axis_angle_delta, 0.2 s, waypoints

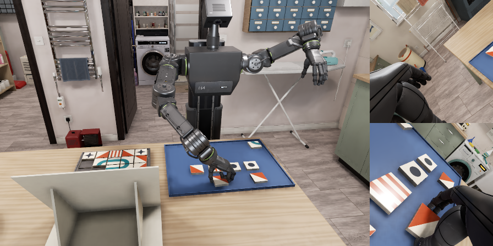R 622 -76 878, 0 0 -100, -5 100 0, 50, tips 13 9 105, 20 72 106, 5 71 105, -9 34 55, -18 33 50. L 417 324 1187, 0 0 -100, -100 -1 0, 81, tips 13 10 103, 18 -89 104, 3 -90 105, -11 -90 102, -24 -88 86. Base. Camera 1355 -296 1475, -89 11 -44, 12 99 0

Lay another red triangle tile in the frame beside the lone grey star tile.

right position: 0.0 0.0 0.6; gripper: 3.1; thumb: 0.0 1.4 -0.1; index: 0.0 -0.8 0.0; middle: 0.0 -0.9 -0.1; ring: 0.0 0.0 -0.5; little: 0.0 0.0 -0.4
left position: 0.0 -0.1 0.0; rotation: 0.00 0.02 -1.00 0.5
base: 0.0 0.1 0.0
